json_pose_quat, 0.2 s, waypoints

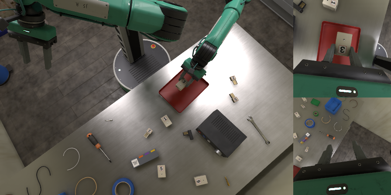R 286 -512 540, 27 -56 -78, -77 -62 18, 56. L 537 -52 134, 5 -47 -88, -99 -10 -1, 39. Camera 714 -377 1032, -25 12 -96, 60 80 -5
{"right": {"position": [0.286, -0.512, 0.540], "rotation": [0.213, 0.863, -0.382, 0.252], "gripper": 0.056}, "left": {"position": [0.537, -0.052, 0.134], "rotation": [0.163, 0.718, -0.651, 0.185], "gripper": 0.039}}

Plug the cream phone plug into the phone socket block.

{"right": {"position": [0.309, -0.505, 0.526], "rotation": [0.283, 0.821, -0.435, 0.236]}, "left": {"position": [0.550, -0.012, 0.141], "rotation": [0.170, 0.692, -0.678, 0.178], "gripper": 0.030}}
